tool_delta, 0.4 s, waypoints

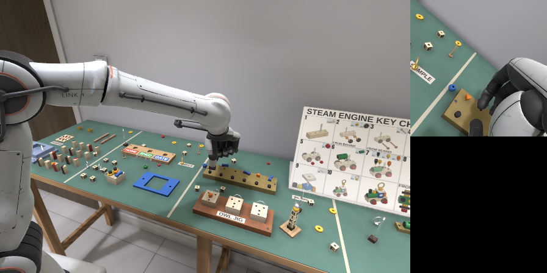R 48 461 677, 1 100 -1, 28 0 96, 9, tips 25 45 155, 25 89 157, 9 61 105, -14 57 94, -30 55 84. Camera 530, 1 45 89, 100 -2 0

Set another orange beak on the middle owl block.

R508548506499501442499t500500500i500500500m500501500r500500499l500500500
